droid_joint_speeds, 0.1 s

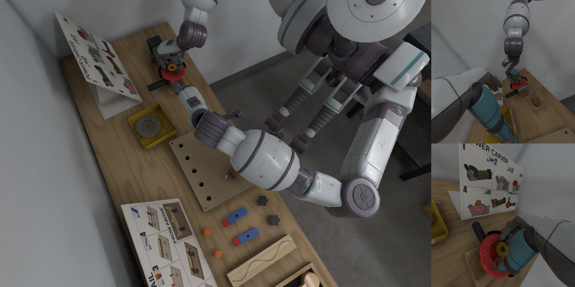R joints 25 128 -9 131 -107 71 -58, 537 -525 977, -1 -2 -100, 33 -94 2, 49, tips 21 23 153, 33 93 155, 9 93 154. L joints 121 19 -76 91 121 -55 -35, 658 -240 1102, -10 -34 -93, 17 92 -36, 119, tips 21 14 151, 30 -130 153, 6 -130 154. Torso joints 359. Base. Camera 925 154 1868, -28 -27 -92, -72 69 1

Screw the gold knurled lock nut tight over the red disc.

[0.77, 0.03, -0.89, 0.07, -0.51, -1.36, -1.60, 0.64, 0.000, 0.030, 0.000, 0.000, -0.030, 0.000, 0.000, -0.030, 0.000, 0.01, 0.00, 0.01, 0.00, 0.01, -0.01, 0.00, 0.00, 0.000, 0.000, 0.000, 0.000, 0.000, 0.000, 0.000, 0.000, 0.000, -0.006, 0.000, 0.000, 0.00]
